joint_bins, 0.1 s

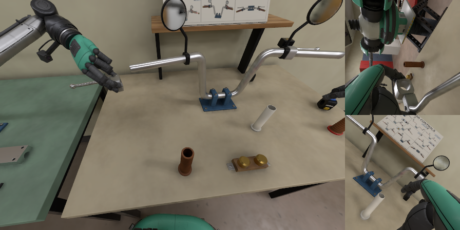R joints 91 128 -82 128 -45 30 135, 402 -415 216, 43 17 -89, 83 32 46, 93, tips 15 -7 125, 24 100 125, 6 101 125, -10 40 66, -21 39 60. L joints 92 52 -66 73 138 -106 -135, 513 211 231, 19 -63 -75, 92 38 -8, 69, tips 16 -8 125, 24 -93 128, 6 -91 125, -10 -42 56, -22 -42 51. Torso joints 192. Base. Head 3 37. Camera 167 5 455, 67 4 -74, 5 -100 -1

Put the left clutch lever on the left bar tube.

128 128 128 128 128 128 128 246 128 128 128 128 128 128 128 128 128 128 128 128 128 128 128 132 119 129 116 125 125 128 143 128 128 128 128 128 128 128 128 128 128 128 128 128 128 128 128 128 128 128 128 128
